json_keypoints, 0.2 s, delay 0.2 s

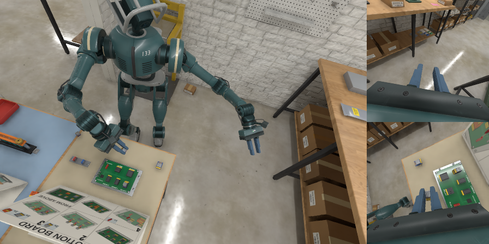R 578 22 133, 11 51 -86, 92 -37 -10, 13. L 527 642 121, 77 33 -55, 40 -91 1, 27. Base. Camera 903 196 888, -55 9 -83, -3 99 13
{"right": {"points": [565.3, -38.3, 235.4, 563.0, 28.5, 134.5, 593.3, 16.4, 131.1]}, "left": {"points": [434.3, 601.8, 186.7, 535.9, 620.4, 121.4, 517.1, 663.3, 121.0]}, "base": [0.0, 0.0, 0.000]}

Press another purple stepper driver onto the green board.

{"right": {"points": [569.3, -19.4, 254.0, 587.3, 30.8, 146.0, 603.2, 17.9, 144.6]}}
